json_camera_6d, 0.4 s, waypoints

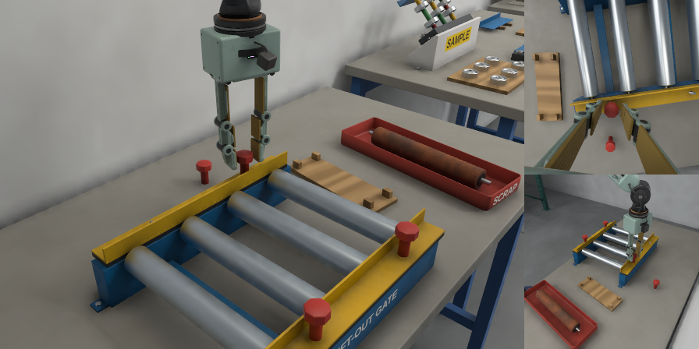R -36 -45 982, 1 86 51, -86 26 -44, 47. Base. Camera 611, -1 -86 -51
{"arm": {"position": [-0.036, -0.045, 0.982], "rotation": [0.509, 0.433, -0.744, -0.861, 0.265, -0.435], "gripper": 0.047}, "base": [0.000, 0.000, 0.000]}

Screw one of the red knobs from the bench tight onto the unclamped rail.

{"arm": {"position": [-0.035, -0.044, 0.981], "rotation": [0.269, 0.488, -0.830, -0.963, 0.144, -0.228], "gripper": 0.025}, "base": [0.000, 0.000, 0.000]}
